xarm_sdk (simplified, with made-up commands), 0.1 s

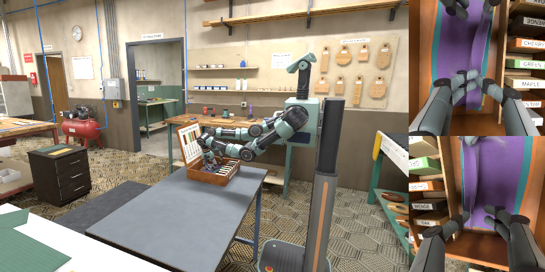R 596 -68 861, -23 10 -97, 97 -1 -24, 25, tips 0 -21 145, 12 21 147, -12 21 147. L 588 59 863, -11 -29 -95, -99 1 11, 0, tips 0 6 143, 12 -6 145, -12 -7 145. Base. Camera 14 1407 1458, 41 -88 -24, -91 -42 0
right.set_servo_cartesian([596.1, -68.4, 861.3, -166.2, -5.6, 88.1])
right.set_gripper_position(166)
right.move_thumb(0.0, -21.2, 145.4)
right.move_index(11.5, 20.6, 146.9)
right.move_middle(-11.5, 20.7, 147.0)
left.set_servo_cartesian([588.2, 59.4, 862.5, 173.3, -16.9, -88.4])
left.set_gripper_position(0)
left.move_thumb(0.0, 5.6, 143.4)
left.move_index(11.5, -6.1, 145.0)
left.move_middle(-11.5, -6.5, 145.3)
base.move(0.0, 0.0, 0.0)

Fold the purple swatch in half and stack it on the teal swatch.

right.set_servo_cartesian([596.6, -65.1, 860.9, -166.3, -5.7, 88.1])
right.set_gripper_position(169)
right.move_thumb(0.0, -21.2, 146.2)
right.move_index(11.5, 20.2, 146.8)
right.move_middle(-11.5, 20.3, 147.0)
left.set_servo_cartesian([588.2, 59.3, 863.9, 173.6, -17.2, -88.6])
left.move_thumb(0.0, -0.2, 140.7)
left.move_index(11.5, -1.5, 143.1)
left.move_middle(-11.5, -2.4, 143.9)
base.move(0.1, 0.2, 0.0)
